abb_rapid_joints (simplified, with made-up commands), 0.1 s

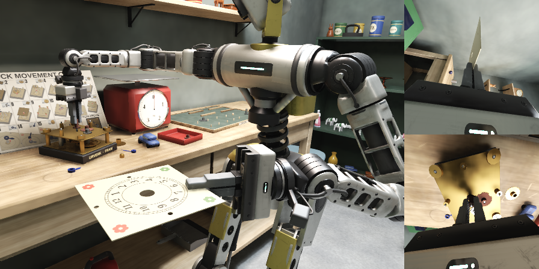R joints 93 91 -92 88 -90 90 65, 352 -556 122, 0 0 -100, -93 -37 0, 11. L joints -4 32 -7 125 49 -23 77, 486 171 170, 86 -50 0, 0 0 100, 1. Torso joints 435. Base. Camera 778 463 370, -70 -67 -27, -70 72 3
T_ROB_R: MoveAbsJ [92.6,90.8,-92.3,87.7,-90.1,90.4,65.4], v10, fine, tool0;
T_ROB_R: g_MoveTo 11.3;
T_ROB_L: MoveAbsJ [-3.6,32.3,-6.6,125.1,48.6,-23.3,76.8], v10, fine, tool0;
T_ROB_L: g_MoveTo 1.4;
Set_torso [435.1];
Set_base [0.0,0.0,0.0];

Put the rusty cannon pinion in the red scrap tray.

T_ROB_R: MoveAbsJ [94.6,90.6,-89.2,87.4,-90.3,95.4,65.3], v150, fine, tool0;
T_ROB_R: g_MoveTo 0.0;
T_ROB_L: MoveAbsJ [-3.6,32.4,-6.7,125.0,48.8,-22.7,76.5], v20, fine, tool0;
T_ROB_L: g_MoveTo 0.0;
